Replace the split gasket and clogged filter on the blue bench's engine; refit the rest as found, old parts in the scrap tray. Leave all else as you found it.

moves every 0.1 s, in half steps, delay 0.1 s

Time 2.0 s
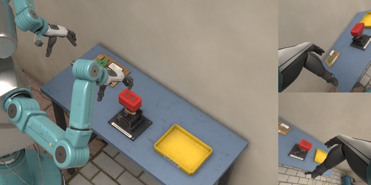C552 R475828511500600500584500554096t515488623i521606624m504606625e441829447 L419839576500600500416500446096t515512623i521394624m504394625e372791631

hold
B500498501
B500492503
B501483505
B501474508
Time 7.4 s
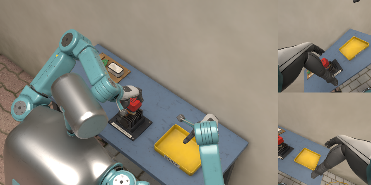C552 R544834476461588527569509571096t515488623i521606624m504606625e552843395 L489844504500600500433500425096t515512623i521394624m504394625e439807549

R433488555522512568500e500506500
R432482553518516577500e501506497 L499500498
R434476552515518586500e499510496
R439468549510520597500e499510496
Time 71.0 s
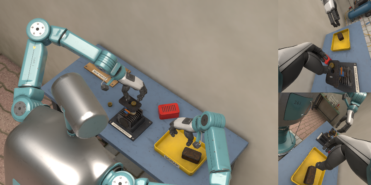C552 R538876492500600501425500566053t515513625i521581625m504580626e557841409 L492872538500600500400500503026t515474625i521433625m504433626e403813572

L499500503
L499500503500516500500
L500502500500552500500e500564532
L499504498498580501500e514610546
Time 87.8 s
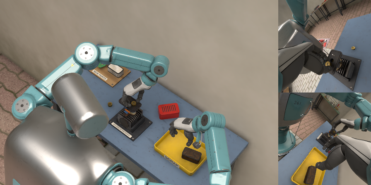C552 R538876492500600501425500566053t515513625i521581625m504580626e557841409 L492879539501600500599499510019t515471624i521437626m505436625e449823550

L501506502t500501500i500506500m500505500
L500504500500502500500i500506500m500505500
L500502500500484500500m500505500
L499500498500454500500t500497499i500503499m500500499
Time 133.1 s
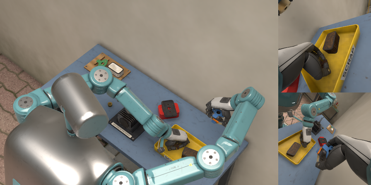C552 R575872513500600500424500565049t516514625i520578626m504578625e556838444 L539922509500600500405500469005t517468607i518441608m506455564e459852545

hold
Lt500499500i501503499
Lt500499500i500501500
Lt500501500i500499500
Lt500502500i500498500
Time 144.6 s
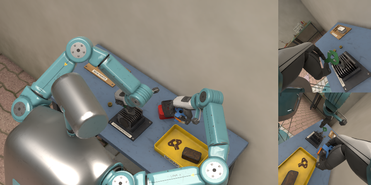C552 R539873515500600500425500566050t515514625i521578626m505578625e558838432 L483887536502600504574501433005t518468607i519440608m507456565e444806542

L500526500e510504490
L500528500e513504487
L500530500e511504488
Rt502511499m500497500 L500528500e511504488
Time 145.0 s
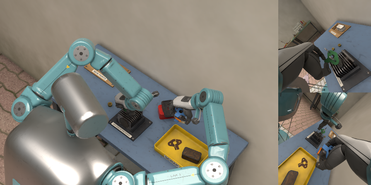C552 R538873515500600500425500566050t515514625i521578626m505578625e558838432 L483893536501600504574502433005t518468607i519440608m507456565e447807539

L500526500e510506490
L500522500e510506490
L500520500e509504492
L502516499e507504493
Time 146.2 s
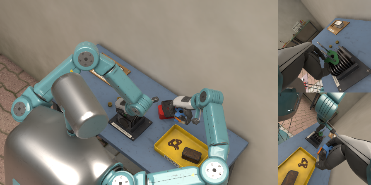C552 R539873515500600500425500566050t517514625i521578626m504578626e558838432 L483900536502600504574501433005t518468607i518440608m507456565e449809537

Lt500503500i500498500
Lt499505501i499494500m500500503
Rt500511499 Lt499503500m500500506
Lm500500506
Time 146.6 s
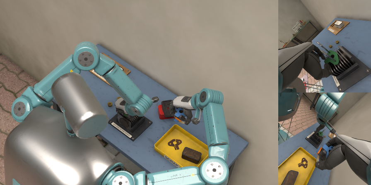C552 R539873515500600500425500566049t516514625i521578626m504578626e558838432 L483900536502600504574501433012t517473607i518435608m507457568e449809537

Lm500500505
Lm500500503
Lm500500502
hold
Lm500500501
hold
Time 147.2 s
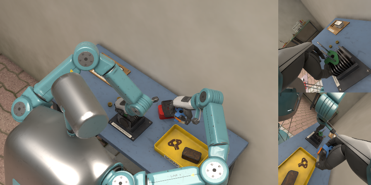C552 R539873515500600500425500566049t516514625i521578626m504578626e558838432 L483900536502600504574501433013t517473607i517433608m507457574e449809537

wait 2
L499498498t500502500i500498500
L499484498
Rt499511499 L499468498e487490509
L498452497e478486517
L495440496e474486522
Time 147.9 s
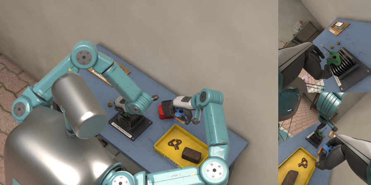C552 R539873515500600500425500566049t516514625i521578626m504578626e558838432 L483895536502600504574501433015t517475607i517432608m507457574e448807538

L495436496e475486520
L496440498498504501500e476488518
L492450510498520501500e469488526
R497500502 L485458525500540500500e456482532
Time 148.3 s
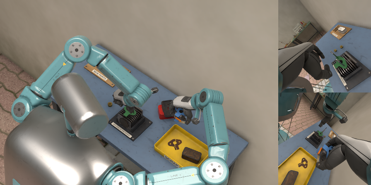C552 R539873515500600500425500566049t515514625i521578626m504578626e558838432 L482881536502600503570501429015t517475607i517431608m507457574e441804543

R479498512 L474468540500564500500
R455496523 L467476551498584501500e410486563
R430494535 L463484559499594503500
R413492547 L464488561499596503500
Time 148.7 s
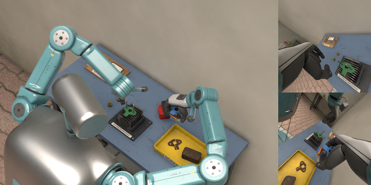C552 R532873518500600500425500566049t515514625i521578626m504578626e558837434 L477876544503600501529501404015t517475607i517431608m507457574e429801552

R407492548500498500500e483474560 L463490556499596503500
R406494550 L463492556500596500500
R406494550t502511499 L464494558500596500500e340560556
R408496550 L464498558501594502500e343576539
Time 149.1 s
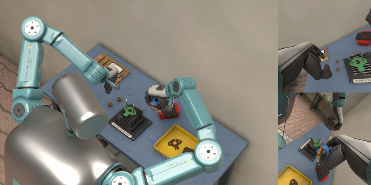C552 R513871529500600500424500565049t515514625i521578626m504578626e555833446 L469874556502600499460500408015t517475607i517431608m507457574e400806567

R413498547 L465498555501590502500e359582520
R418502543500498500500 L465498552501586502500
R433506536 L467498551501584502500
R450510526 L470500549501582502500
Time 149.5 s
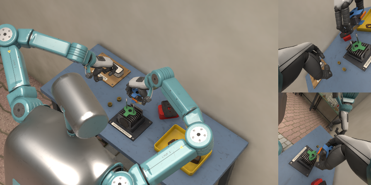C552 R494871539500600499423501564049t516514625i521578626m504578626e548829461 L462874568500600499413500452015t517475607i517431608m507457574e371822573

R468512517 L474498544503574501500
R486506507 L479498536503560501500
L485500525503540501500
L495500511502520499500
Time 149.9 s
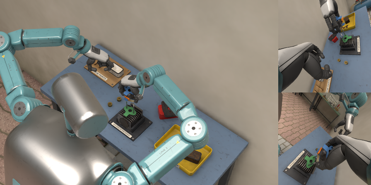C552 R489873542500600500423500564049t516514625i521578626m504578626e544830467 L457873576500600499400500498015t517475607i517431608m507457574e362832572

hold
hold
R500514500502498499500
R502526499503498498500
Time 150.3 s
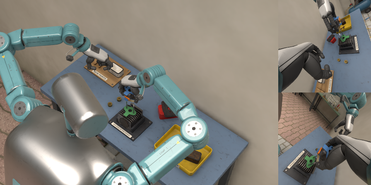C552 R489874542501600500423500564049t516514625i521578626m504578626e545830467 L456873577501600500400501503015t517475607i517431608m507457574e361833573

R502524499e502502499
R500514500
R498510501
R500510500
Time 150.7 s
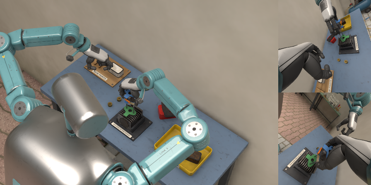C552 R489878542501600501423500564049t516514625i521578626m504578626e545831466 L456873577501600500400501503015t517475607i517431608m507457574e361833573

R500506500
hold
R500500500t500511499
hold
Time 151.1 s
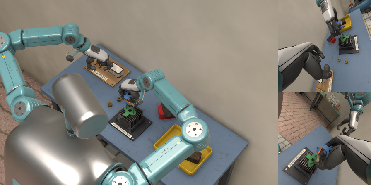C552 R489879542501600501423500564049t516514625i521578626m504578626e545831466 L456873577500600500400500503015t517475607i517431608m507457574e361833573

R500502500
R500512500
R500526500
R500532500
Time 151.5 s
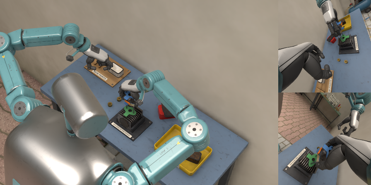C552 R489881542501600501423500564049t516514625i521578626m504578626e545832467 L456873577500600500400500503015t517475607i517431608m507457574e361833573

R500534500
R500534500
R500534500
R500532500
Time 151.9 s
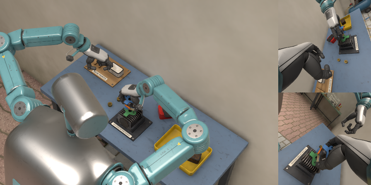C552 R489889542501600501423500564049t516514625i521578626m504578626e546837467 L457873577500600500400500503015t517475607i517431608m507457574e361833573

R499528498
R499524498e502506499
R500518500e500502500
hold
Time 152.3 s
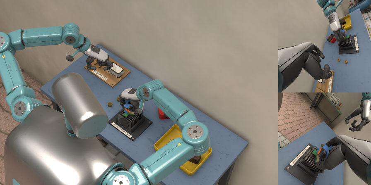C552 R489895542501600501423500564049t516514625i521578626m504578626e546839467 L456873577500600500400500503015t517475607i517431608m507457574e361833573

R500502500
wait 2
Rt500505500i499497500m500498500
Rt501500500i500499500m500499500
Rt500499500i500501500m500501500
Rt500499500i500502500m500502500
Rt500498500i500503500m500503500
Rt500497500i500503500m500503500
Rt500493500i500507500m500507500
Rt499495500
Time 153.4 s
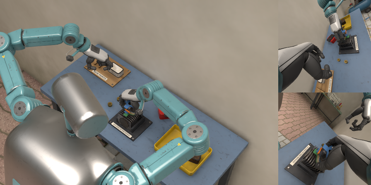C552 R489895542501600501423500564057t516510625i521582626m504582626e546839467 L456873577500600500400500503015t517475607i517431608m507457574e361833573

hold
hold
R500492500t500498500i500503500m500503500
R500476500i500502500
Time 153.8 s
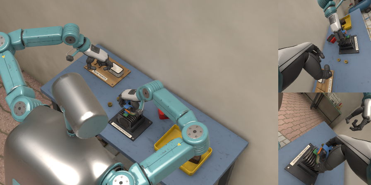C552 R489895542501600501423500564066t515506625i521587626m504587626e546839467 L456873577500600500400500503015t517475607i517431608m507457574e361833573

R500456500
R500438500
R500432500
R501432502e494464495
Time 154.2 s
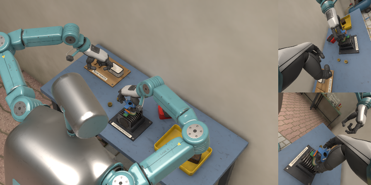C552 R489884542501600502423500564070t515505625i521589626m504590626e546834467 L456873577500600500400500503015t517475607i517431608m507457574e361833573

R511442505500504500500t500493500i500507500m500506500
R527456508500512500500t500487500i500513500m500512500 L498500501
R554472516500526500500t500485498i500515498m500516499
R585486525500542500500t500489498i500510498
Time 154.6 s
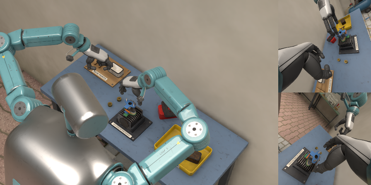C552 R493873543501600501427500568088t515496625i521599626m504598626e546829464 L456873577501600500400501503015t517475607i517431608m507457574e361834573

R605502533498552501500e511488473
R611520536498554501500
R607538534500552500500
R600558529500548500500
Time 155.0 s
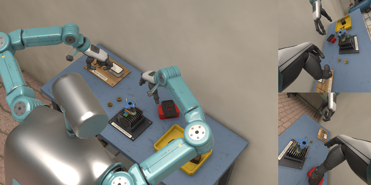C552 R515875550501600500457500590096t515487623i521603625m504606625e548828460 L456873577501600500400501503015t517475607i517431608m507457574e361833573

R582574524500540500500e508522497
R560588517500530500500e504526507
R537584511502518499500
R516566506502508499500
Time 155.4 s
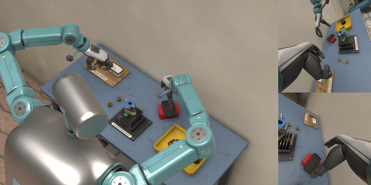C552 R530889554500600500481500598096t515487623i521604625m504606625e549833460 L456874577500600500400500503015t517475607i517431608m507457574e361834573

R504540502
hold
hold
R500500500
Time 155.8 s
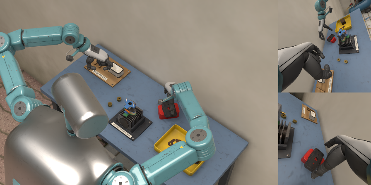C552 R532898555500600500484500599096t515487623i521604625m504606625e549837461 L456873577501600500400501503015t517475607i517431608m507457574e361834573

hold
Li500499501m500500501
Lt501505507i499493509m499499510
Lt501518516i500479516m498488532
Lt500529517i502472515m498459547
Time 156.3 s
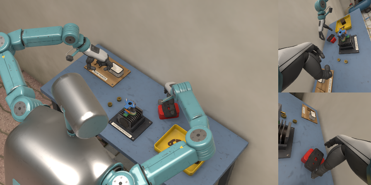C552 R532898555500600500484500599096t515487623i521604625m504606625e549837461 L456873577500600500400500503026t518480614i516423618m506456586e361834573

Lt500531509i504472506m498445539
Lt498520501i504484500m499450520
Lt498510499i503492499m500470504
Lt498505499m500487500
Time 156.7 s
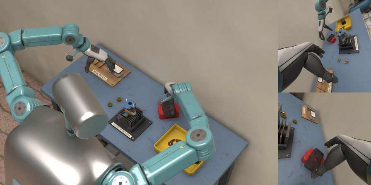C552 R532898555500600500484500599096t515487623i521604625m504606625e549837461 L456873577500600500400500503096t516510623i521395624m504399626e361834573

hold
hold
R501526497
R501550497t500503501i500499500m500496500
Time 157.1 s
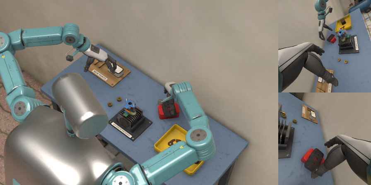C552 R532898555500600501484499599096t515487623i521604625m504606625e549837461 L456873577500600500400500503096t515513623i521394624m504394625e361834573

R501556497
R500544500t500503501
R500526500e499510506
Re498498504
